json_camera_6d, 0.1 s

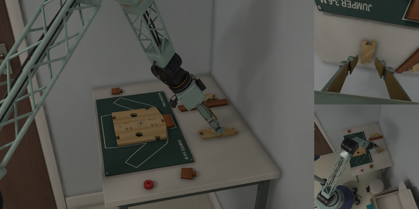R 229 74 1472, 58 62 53, -22 -51 83, 70. Base. Camera 903, -3 -85 -53
{"arm": {"position": [0.229, 0.074, 1.472], "rotation": [-0.785, 0.598, 0.162, -0.215, -0.509, 0.834], "gripper": 0.070}, "base": [0.000, 0.000, 0.000]}

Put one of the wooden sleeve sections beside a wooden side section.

{"arm": {"position": [0.229, 0.086, 1.480], "rotation": [-0.787, 0.594, 0.169, -0.206, -0.511, 0.835], "gripper": 0.070}, "base": [0.000, 0.000, 0.000]}
